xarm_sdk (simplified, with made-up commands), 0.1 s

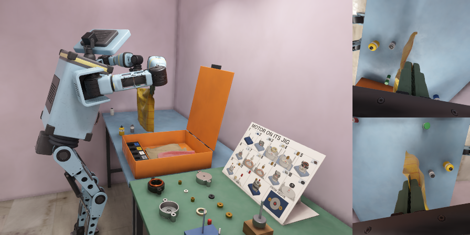R 469 -66 326, 0 10 -99, -100 0 0, 2. L 468 171 321, 0 -10 -100, 100 -1 1, 3. Base. Camera -284 -1569 642, 52 81 -28, 85 -53 5
right.set_servo_cartesian([468.9, -65.6, 326.4, -179.8, 5.7, -89.9])
right.set_gripper_position(15)
left.set_servo_cartesian([468.1, 171.0, 320.8, 179.7, 5.7, 89.7])
left.set_gripper_position(21)
base.move(0.0, 0.0, 0.0)

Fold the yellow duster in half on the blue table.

right.set_servo_cartesian([459.9, -65.4, 313.4, -179.9, 5.8, -89.9])
right.set_gripper_position(0)
left.set_servo_cartesian([459.1, 171.2, 302.8, 179.9, 5.7, 89.7])
left.set_gripper_position(34)
base.move(-0.1, -0.1, 0.0)
